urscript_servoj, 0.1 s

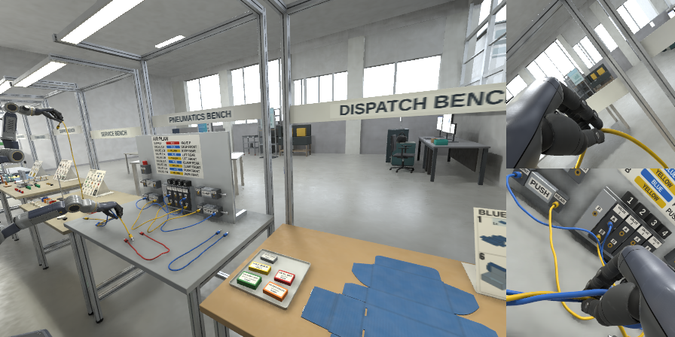R joints 24 13 0 87 29 -47 -33, 581 -331 944, 39 0 -92, 92 0 39, 0, tips 11 41 124, 18 54 126, 4 57 124, -13 50 122, -28 51 109. L joints 30 96 -6 71 31 -87 -1, 621 341 1541, 67 0 -74, -74 0 -67, 0, tips 17 -40 126, 22 -55 127, 4 -54 123, -13 -49 122, -27 -51 109. Torso joints 692. Base. Camera 33 -1653 1416, 83 53 -19, 53 -85 -6
servoj([0.4171, 0.2352, -0.0077, 1.5232, 0.4982, -0.8123, -0.5697]) # right
rq_move(255) # right
set_thumb([0.011, 0.041, 0.124]) # right
set_index([0.018, 0.054, 0.126]) # right
set_middle([0.004, 0.057, 0.124]) # right
set_ring([-0.013, 0.050, 0.122]) # right
set_little([-0.028, 0.051, 0.109]) # right
servoj([0.5214, 1.6791, -0.1077, 1.2463, 0.5474, -1.5193, -0.0203]) # left
rq_move(255) # left
set_thumb([0.017, -0.040, 0.126]) # left
set_index([0.022, -0.055, 0.127]) # left
set_middle([0.004, -0.054, 0.123]) # left
set_ring([-0.013, -0.049, 0.122]) # left
set_little([-0.027, -0.051, 0.109]) # left
set_torso([0.692])
set_base([0.000, 0.000, 0.0000])

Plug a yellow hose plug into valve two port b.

servoj([0.4473, 0.2555, 0.0009, 1.4130, 0.5515, -0.7800, -0.6621]) # right
rq_move(253) # right
set_thumb([0.018, 0.069, 0.112]) # right
set_index([0.019, 0.038, 0.119]) # right
set_middle([0.004, 0.051, 0.122]) # right
set_ring([-0.012, 0.049, 0.121]) # right
set_thumb([0.019, -0.070, 0.112]) # left
set_index([0.020, -0.038, 0.120]) # left
set_middle([0.004, -0.051, 0.122]) # left
